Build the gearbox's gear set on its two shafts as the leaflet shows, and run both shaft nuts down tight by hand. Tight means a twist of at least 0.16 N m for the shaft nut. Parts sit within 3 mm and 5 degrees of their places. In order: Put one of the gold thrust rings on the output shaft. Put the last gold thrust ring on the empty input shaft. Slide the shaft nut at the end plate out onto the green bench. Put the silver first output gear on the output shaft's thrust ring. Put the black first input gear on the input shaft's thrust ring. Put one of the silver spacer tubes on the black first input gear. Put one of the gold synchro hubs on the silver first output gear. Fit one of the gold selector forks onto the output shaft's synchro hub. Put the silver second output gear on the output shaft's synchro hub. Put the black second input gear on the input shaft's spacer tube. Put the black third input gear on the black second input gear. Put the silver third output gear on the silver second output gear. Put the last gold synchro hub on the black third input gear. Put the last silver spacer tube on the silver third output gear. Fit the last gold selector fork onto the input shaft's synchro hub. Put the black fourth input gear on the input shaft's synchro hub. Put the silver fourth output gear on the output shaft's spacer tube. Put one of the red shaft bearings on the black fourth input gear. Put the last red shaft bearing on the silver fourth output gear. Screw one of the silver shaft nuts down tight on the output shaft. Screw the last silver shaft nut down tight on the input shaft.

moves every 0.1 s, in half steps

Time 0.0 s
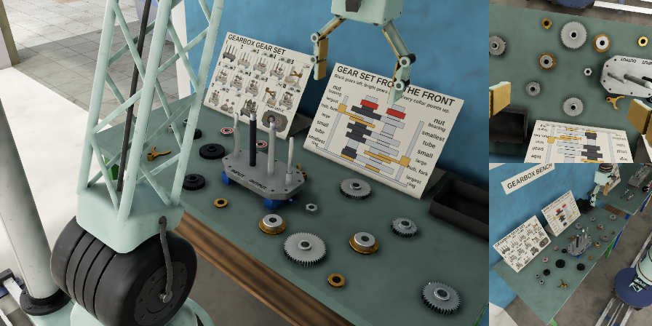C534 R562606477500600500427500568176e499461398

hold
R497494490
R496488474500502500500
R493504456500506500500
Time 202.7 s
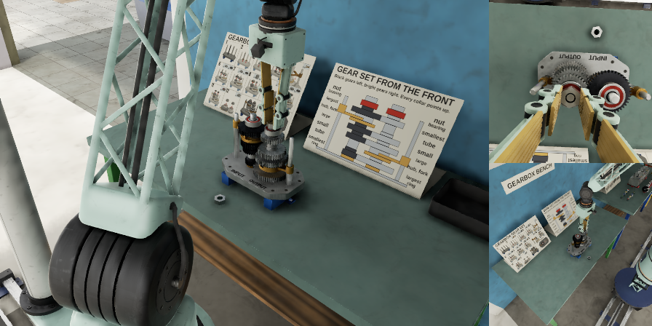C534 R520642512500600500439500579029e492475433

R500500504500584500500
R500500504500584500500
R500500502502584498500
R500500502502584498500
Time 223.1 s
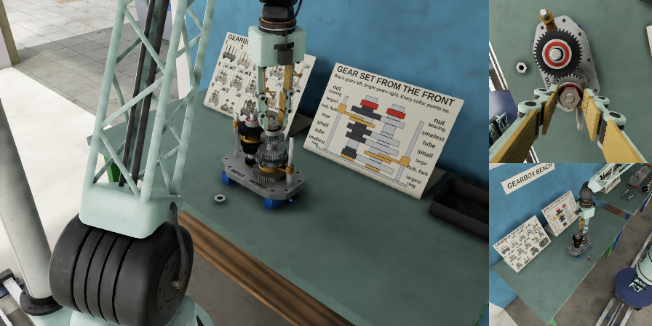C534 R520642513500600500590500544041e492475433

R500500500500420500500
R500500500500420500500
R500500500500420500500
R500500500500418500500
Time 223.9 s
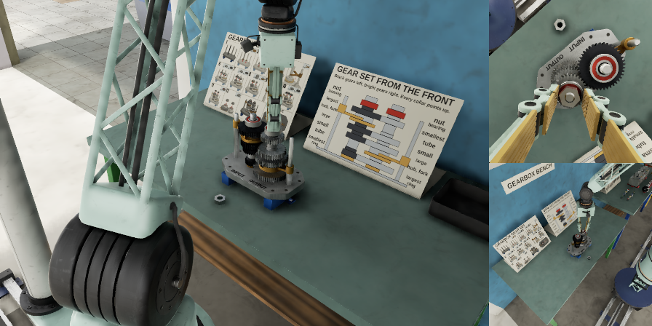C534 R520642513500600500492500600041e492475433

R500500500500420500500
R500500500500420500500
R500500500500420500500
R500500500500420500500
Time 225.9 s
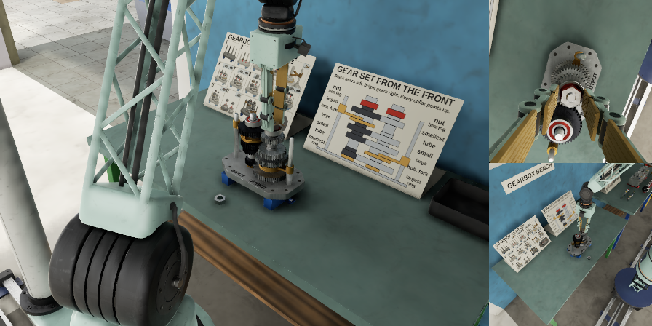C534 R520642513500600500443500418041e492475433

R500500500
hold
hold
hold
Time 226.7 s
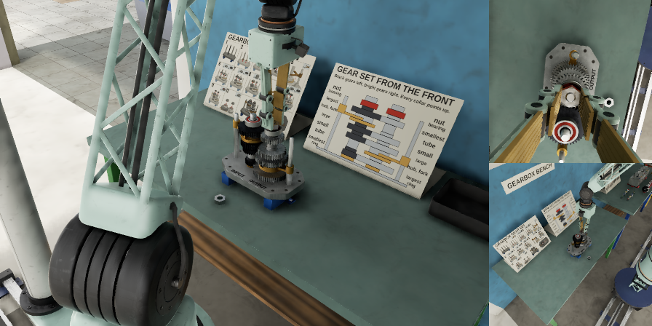C534 R520642512500600500426500433029e492475433

R500502502500582500500
R500502502500582500500
R500502502500582500500
R500502502500582500500
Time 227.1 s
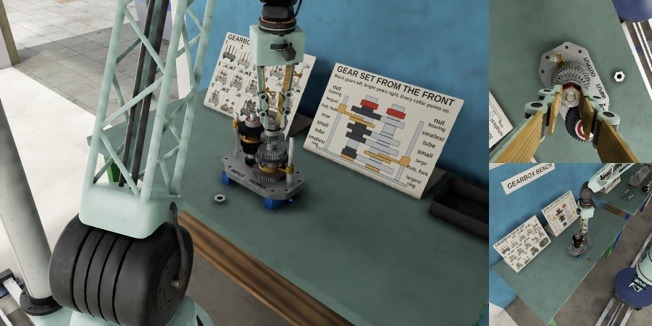C534 R520642513500600500401500486029e492475433

R500502502500580500500
R500502502500580500500
R500502502500582500500
R500502502500582500500
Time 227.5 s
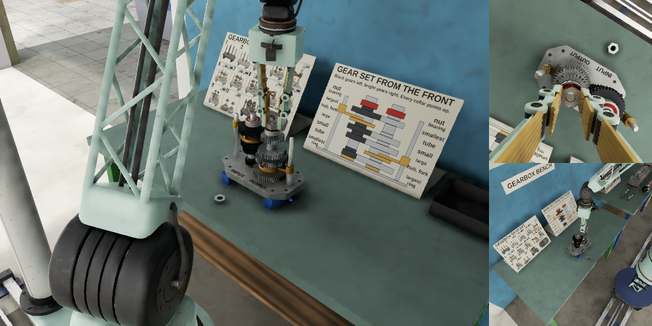C534 R520642512500600500410500543029e492475433

R498502502500582500500
R498502502500582500500
R498502502500582500500
R498502502500582500500
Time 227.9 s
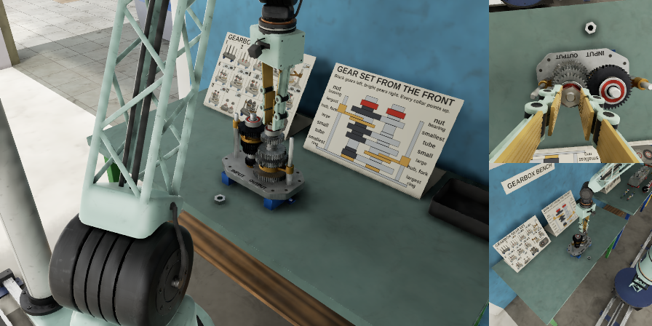C534 R520642512500600500450500587029e492475433

R498502502500582500500
R498502502500580500500
R498502502500582500500
R498502502500582500500
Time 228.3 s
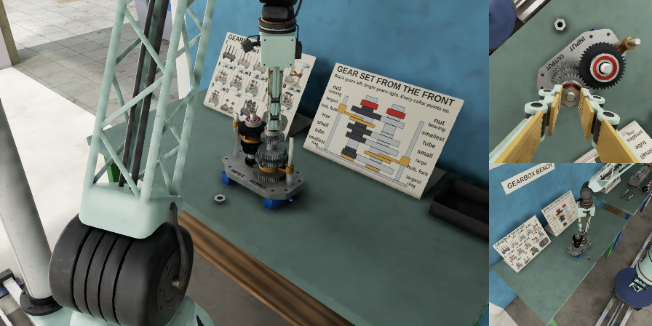C534 R520642512500600500507500600029e492475433

R498502502500582500500
R498502504500580500500
R498502504500580500500
R498502504500582500500
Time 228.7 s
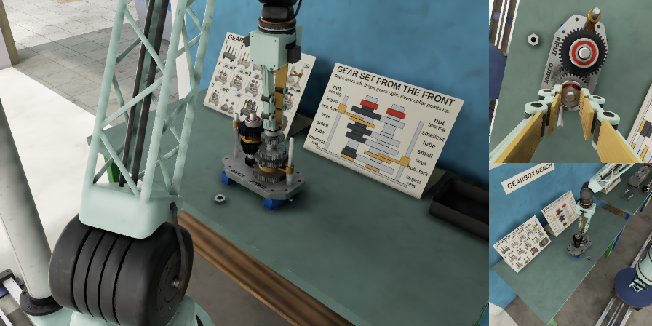C534 R520642512500600500562500579029e492475433

R498502504500582500500
R498502504500582500500
R498502504500582500500
R498502504500582500500
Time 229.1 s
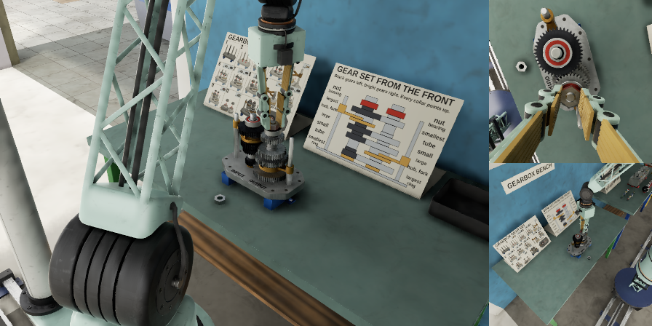C534 R520642512500600500595500531029e492475433

R500502504502576500500
R500502504502550500500
hold
hold
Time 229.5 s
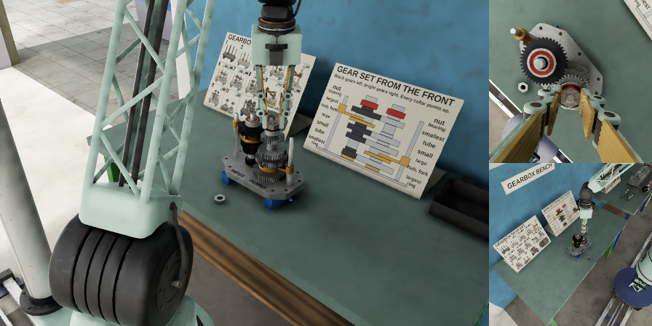C534 R520642513500600500600500497030e491475433

hold
R500502502500506500515
hold
hold
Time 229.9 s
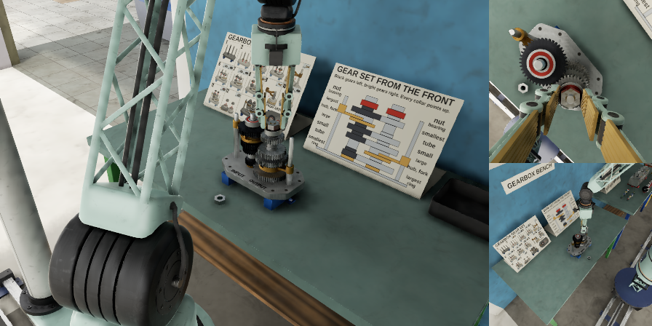C534 R520643513500600500600500496045e491476433

hold
hold
hold
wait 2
R496486498500488500500
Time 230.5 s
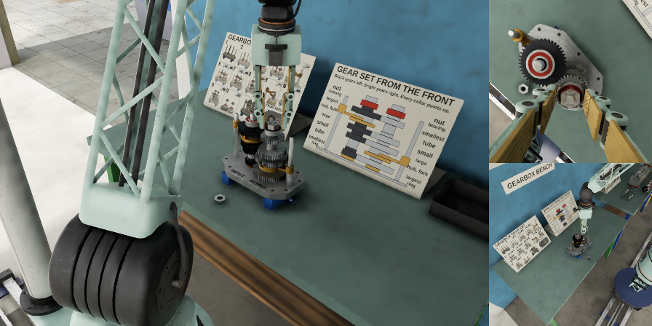C534 R520643513500600500600500494046e492476433

R492472497500474500500
R477464492500460500500
R461472485500448502506
R440484478500440500500
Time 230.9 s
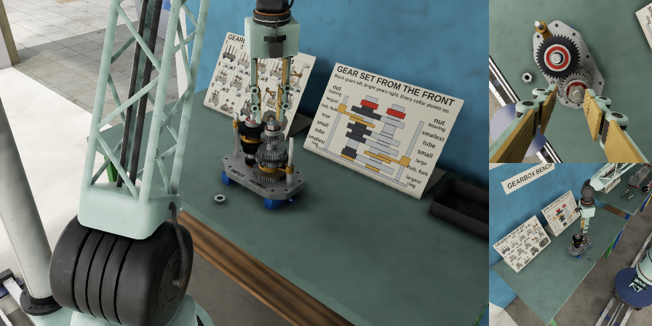C534 R515637511500600500598500522046e488472428

R428498473500436500500
R428522475498434500500
R436540476498434502500
R444556480498434502500
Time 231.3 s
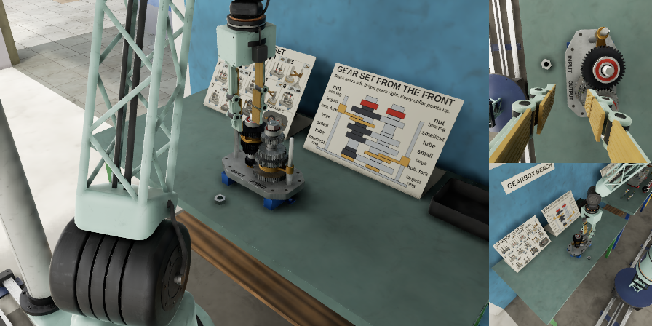C534 R501640506501600501576499565052e481470427

R451564481498434502500
R455572485498434502500
R459578485498436502500
R463580484500436502500
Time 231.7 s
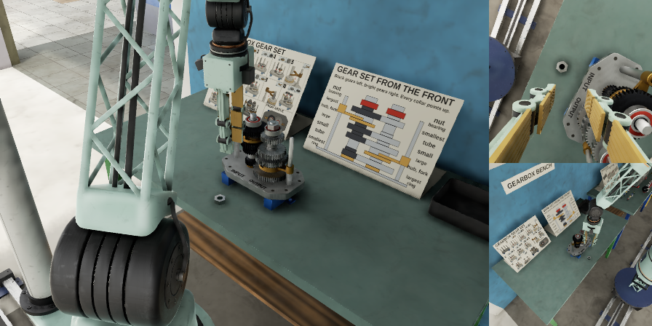C534 R491655502501600500537500593052e478474435

R467580486500434502500
R471582488500434502500
R475584492500436502500
R481582493500438502500
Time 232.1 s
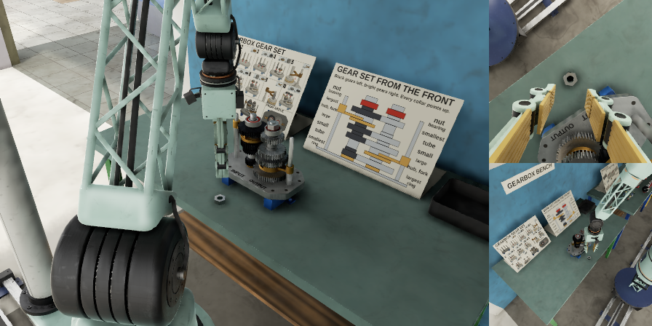C534 R485673500501600499489501599052e476483448

R490576497502442502500
R494562498502454502500
R498548498502464502500
R498532498502476502500
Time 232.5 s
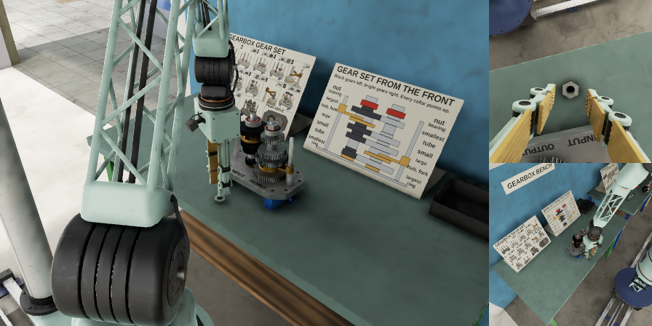C534 R483687499500600500455500589052e477492458

R500520498502484500500
R500510500
hold
hold
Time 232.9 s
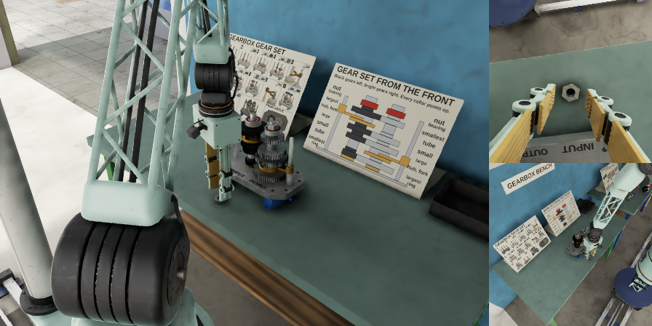C534 R483689499500600500448500586052e478494461

hold
R500518500500504500500
R500534500500506500500
R500538502500506500500
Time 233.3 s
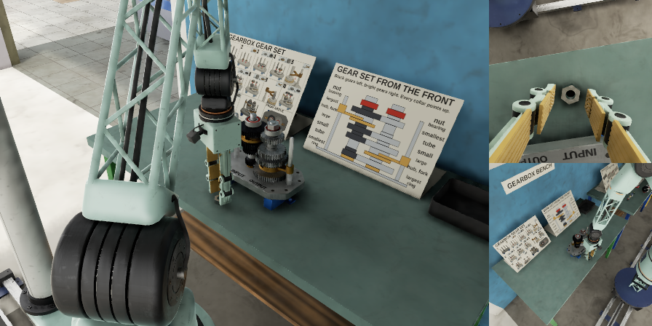C534 R483694499500600500451500587052e478496463

R500524498
R500512500
hold
hold
R500498500500500500467
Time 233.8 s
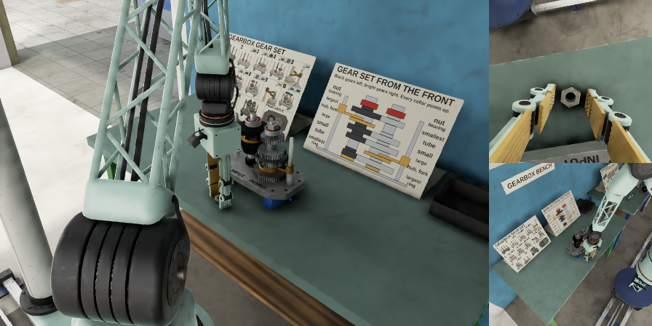C534 R483696499500600500451500587052e478499466

hold
hold
hold
hold
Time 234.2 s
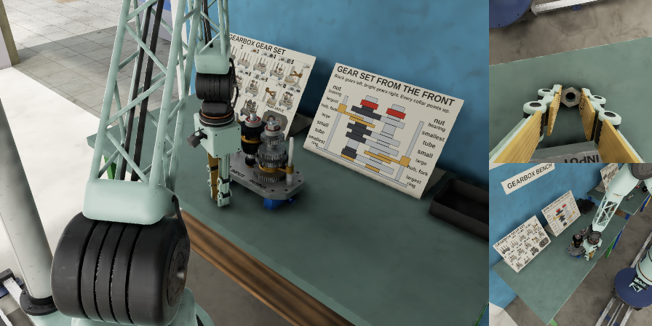C534 R483696499500600500451500587030e478499466

hold
hold
hold
R500484500500486500500
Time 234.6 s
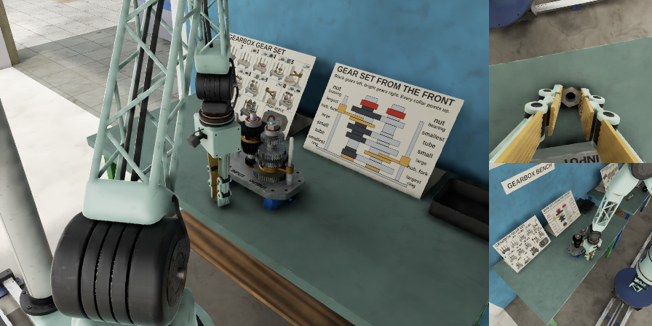C534 R483696499500600500451500587029e478499466

R502464500500472500500
R504440504500456500500
R507428508498444500500
R509418511498436500500
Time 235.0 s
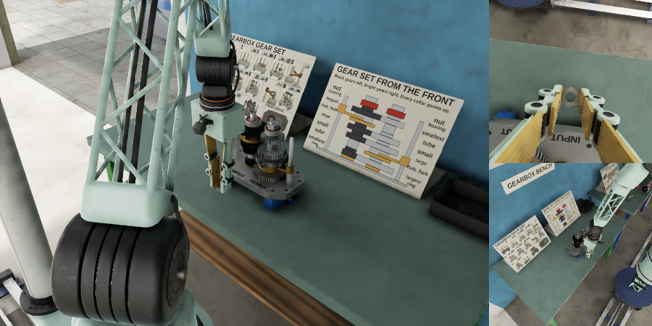C534 R484683500500600501423500564029e478491457

R513414513498432500500
R515414515498432500500
R517414517498432500500
R517414517498432500500
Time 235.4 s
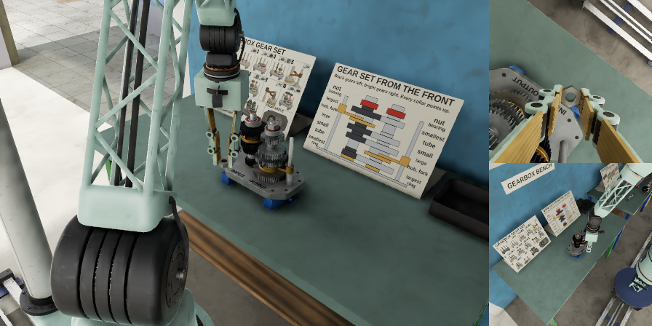C534 R487665504500600500402500519029e477480444

R517414519500430500500
R517414519500430500500
R517416521498430500500
R522422523498430498500
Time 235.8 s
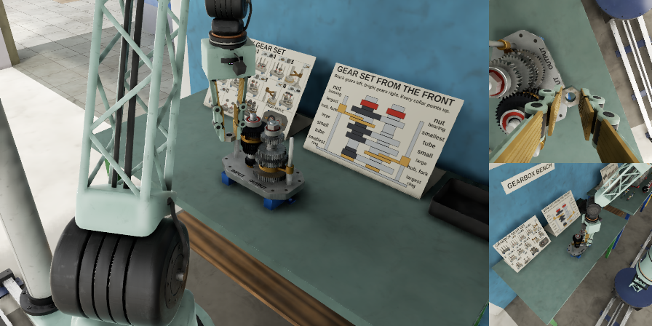C534 R491646508500600500405500468029e477473433

R526430528500430498500
R532442534500432500500
R537454542498432500500
R545476549498434500500
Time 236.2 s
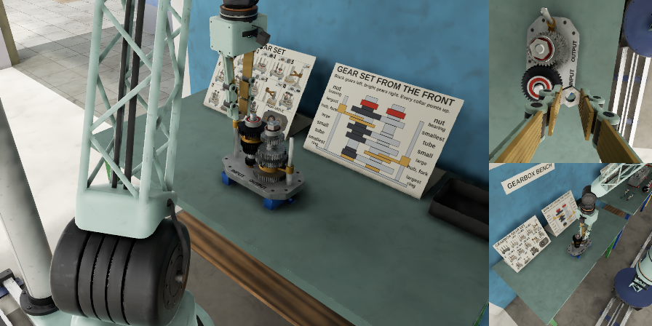C534 R498635515499600500433499426029e479471429

R550492553500438498500
R543506547502448498500
R533508536502458498500
R520510523504472498500
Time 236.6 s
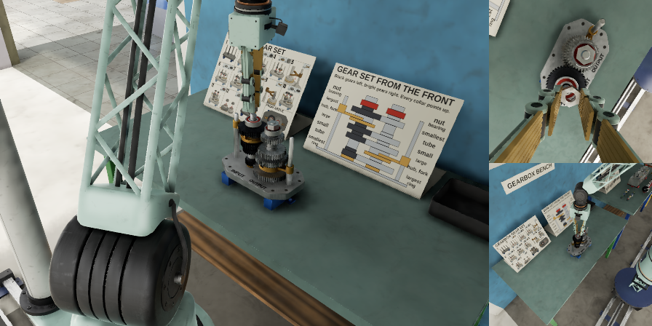C534 R506635524500600499464499407029e484476436

R511512511504484500500
R502506504502492500500
hold
R498500500500500498500
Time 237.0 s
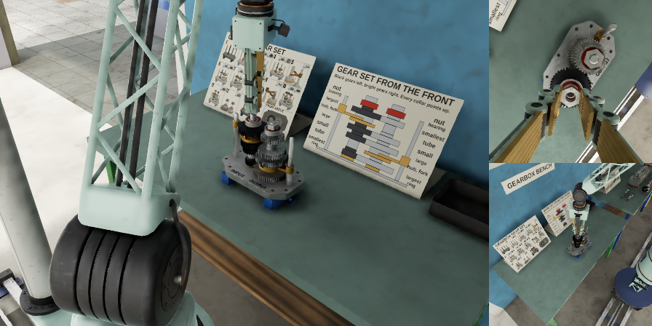C534 R507636525500600500469500405029e485476437

hold
hold
R500512500
R500524500
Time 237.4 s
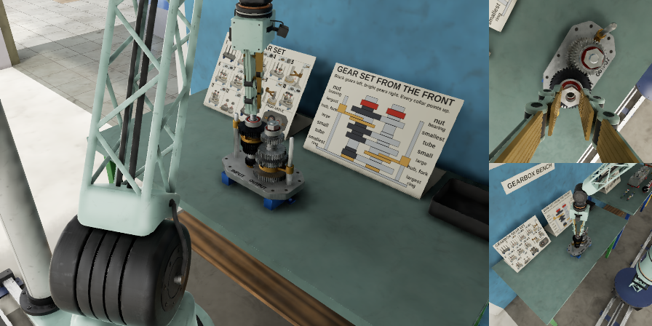C534 R507638525500600500469500405029e484477437

R500528502
R500520500
hold
R502504500
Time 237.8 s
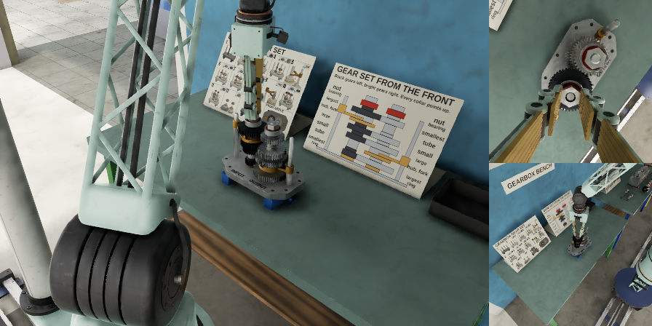C534 R506641525500600500469500405029e485478440

R502504502502500500500
hold
hold
R502504502502534500500
R502504502502570500500
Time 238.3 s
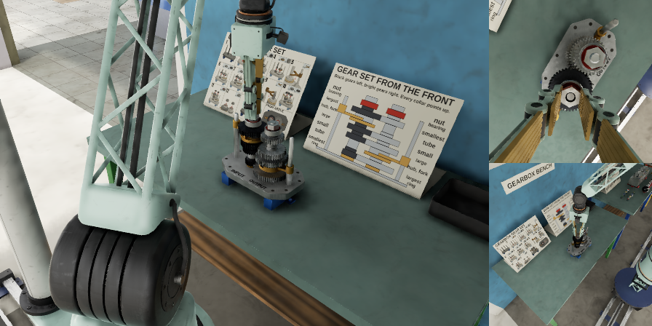C534 R506641525500600500461500408029e485478440

R502504502502586500500
R502504500502586500500
R502504500502586500500
R500504500500586500500
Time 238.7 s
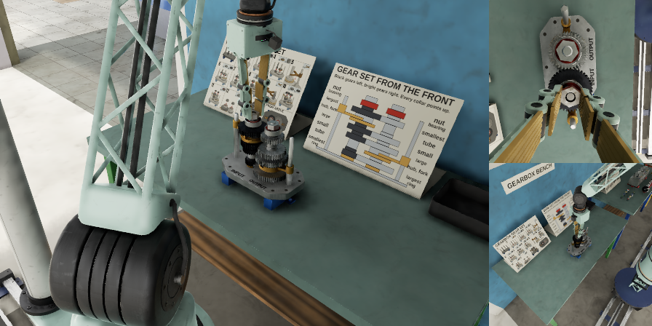C534 R507641525500600500414500449029e485478439

R500504500500584498500
R500504500500584498500
R500504500500586500500
R500504500500586500500
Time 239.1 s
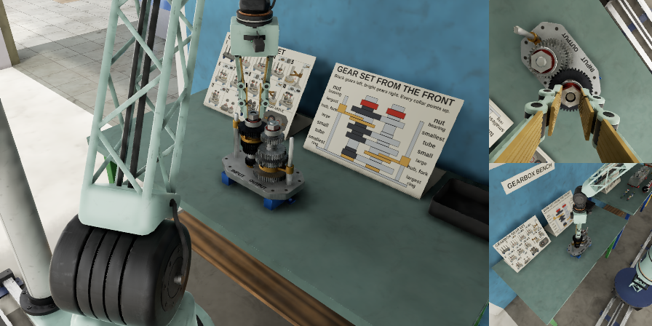C534 R507641525500600500400500509029e485478439

R500504500500586500500
R500504500500586500500
R500504500500586500500
R500504500500586500500
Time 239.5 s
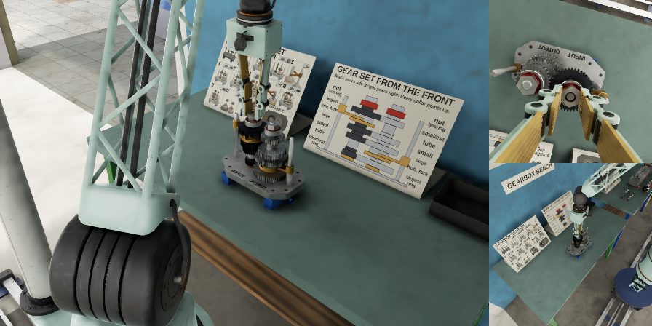C534 R507641525500600500424500565029e485478439

R500504500500586500500
R500504500500584500500
R500504500500584500500
R500504502500586500500
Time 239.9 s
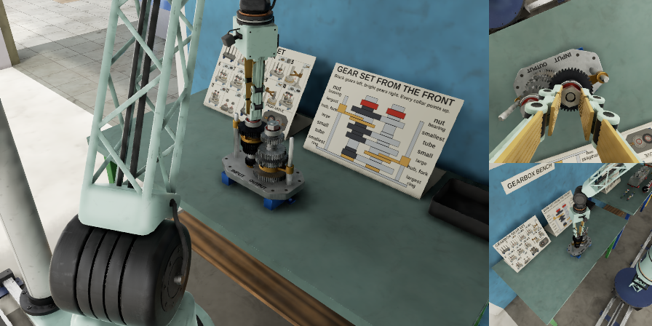C534 R507641525500600500476500597029e485478439

R498504502500586500500
R498504502500586500500
R500504502500586500500
R500504502500586500500
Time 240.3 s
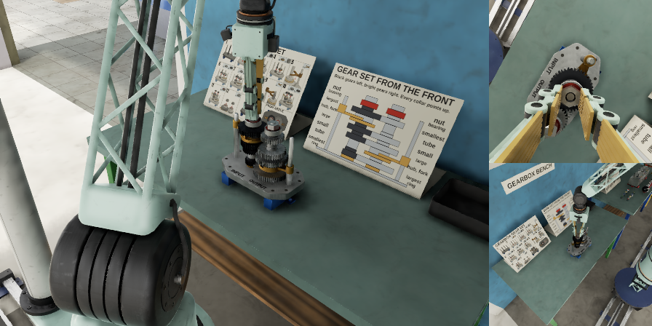C534 R507641525500600500538500592029e485478439

R500504502500586500500
R500504502500586500500
R500504502500584500500
R500504502500586500500
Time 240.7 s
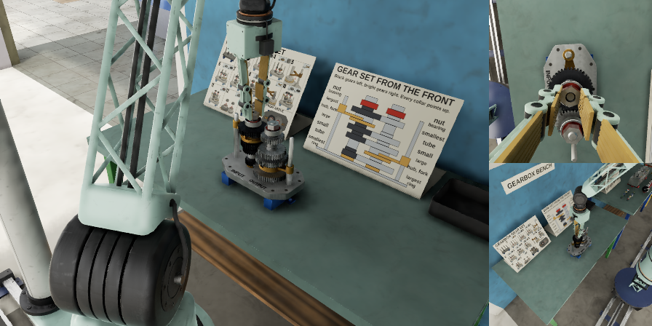C534 R507641524500600500585500553029e485478439

R500504502500586500500
R500504502500580500500
R500504504500550500500
hold
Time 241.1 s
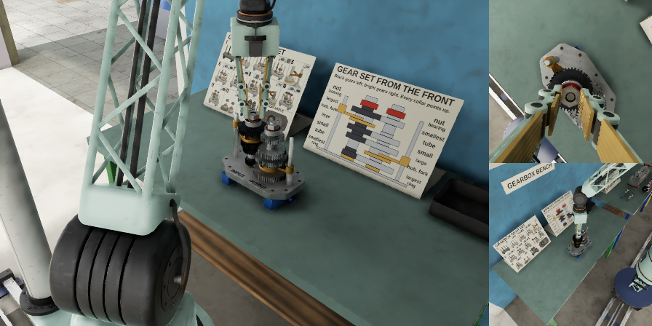C534 R507641524500600500600500503029e485478440

hold
hold
R500504502500502500515
R500504502500502500512
R500504502500500500500
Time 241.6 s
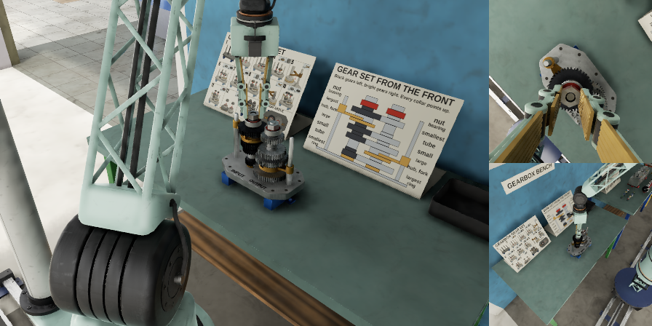C534 R507641524500600500600500501030e485478439

hold
hold
hold
R500498502500482500500
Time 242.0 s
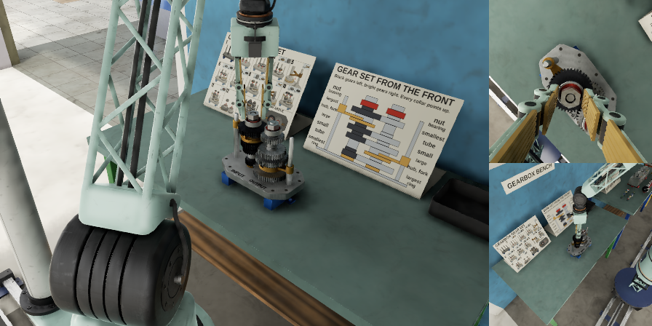C534 R507642525500600500600500501041e485478440

R500498500500450500500
R500500500500424500500
R500500500500416500500
R500500500500416500500
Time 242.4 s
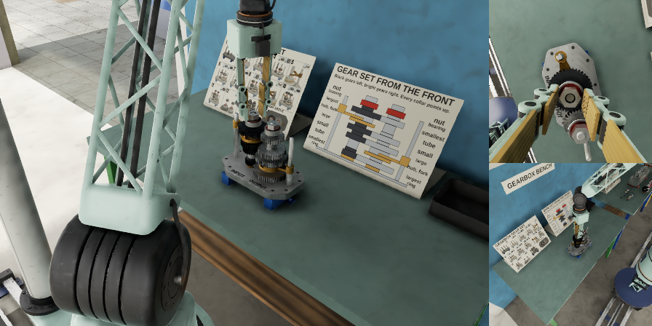C534 R507642525500600500588500547041e485478440

R500500500500418500500
R500500500500418500500
R500500500500418500500
R500500500500416500500
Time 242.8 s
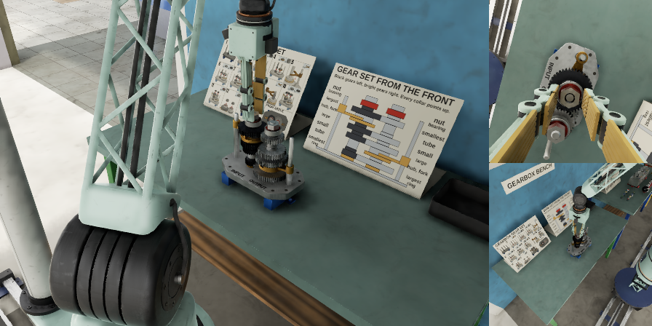C534 R507642525500600500545500589041e485478440

R500500500500416500500
R500500500500416500500
R500500500500418500500
R500500500500418500500
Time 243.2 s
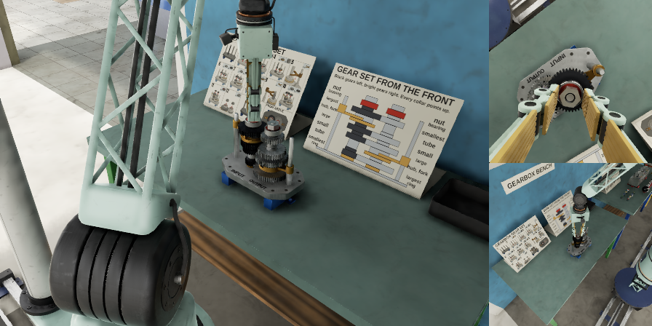C534 R507642525500600500485500599041e485478440

R500500500500418500500
R500500500500416500500
R500500500500416500500
R500500500500418500500
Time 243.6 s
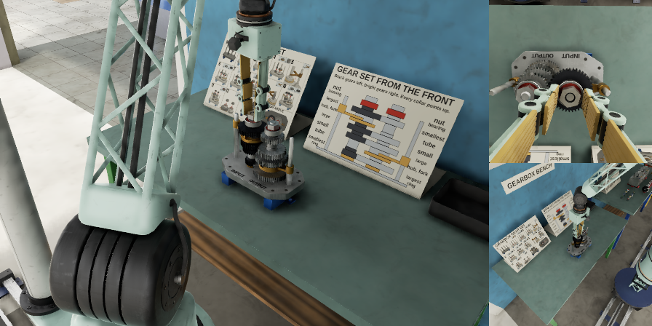C534 R507642525500600500431500572041e485478439

R500500500500418500500
R500498500500418500500
R500500502500418500500
R500500500500418500500
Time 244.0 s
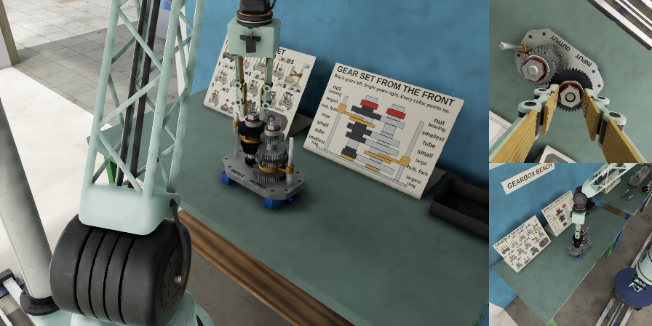C534 R507641525500600500402500519041e485478439

R500500500500416500500
R500500500500416500500
R500500500500416500500
R500500500500418500500
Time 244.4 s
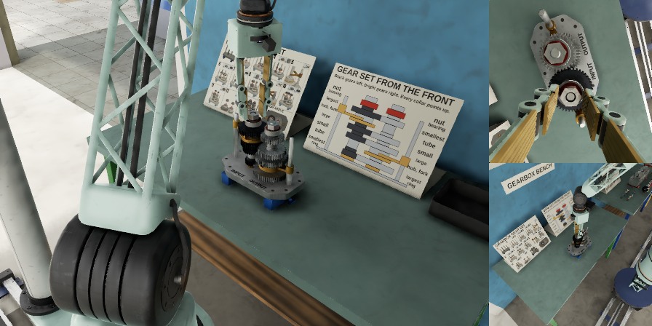C534 R507642525500600500409500458041e485478440

R500500500500418500500
R500500500500418498500
R500500500500418498500
R500498500500416500500
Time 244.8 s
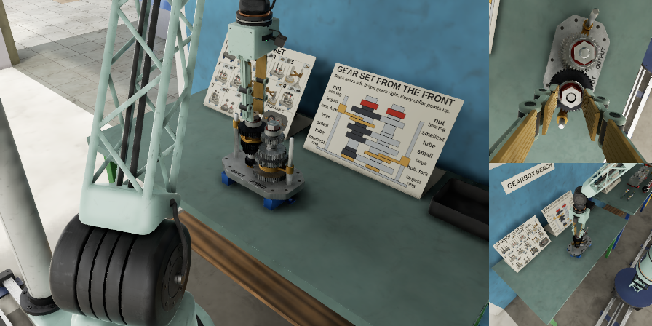C534 R506642525500600500449500414041e485478440

R502498500500416500500
R500500500500418500500
R498500498500418500500
R500500500500416500500
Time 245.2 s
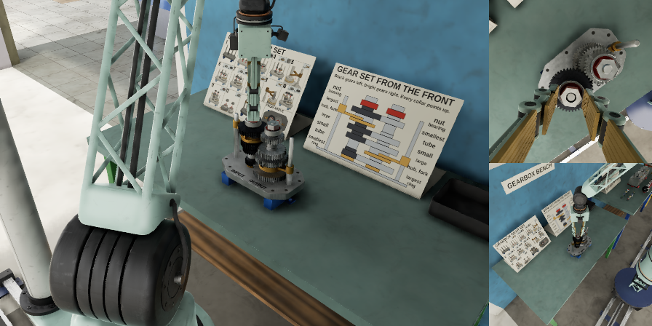C534 R506641525500600500509500400041e485478439

R502500500500418500500
R500500500500436500500
R500500500500468500500
hold
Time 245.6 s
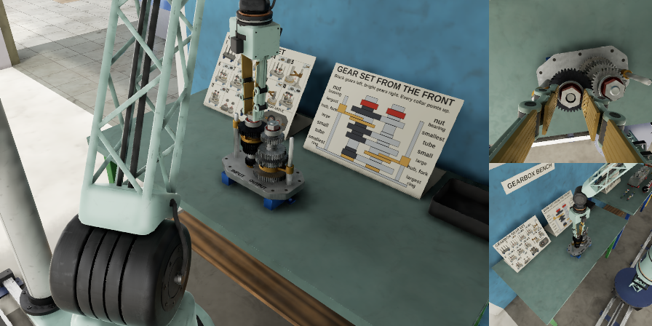C534 R507641525500600500551500414041e485478439

hold
R500500500500502500478
hold
hold
